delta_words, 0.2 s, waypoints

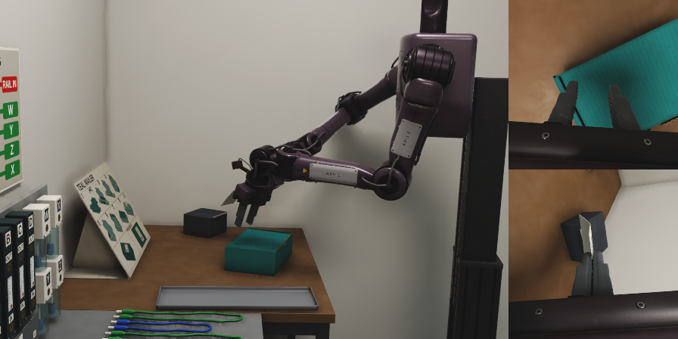R -13 381 2020, -70 55 44, -45 -83 33, 0. L -17 446 1798, -25 94 25, 72 1 70, 35. Base. Camera 589, 0 16 99, 100 -3 0

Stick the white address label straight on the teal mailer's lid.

R right 45 down 3 near 91 ccw 5 tipleft 3 close 1 L left 1 tipaway 0 B500500499
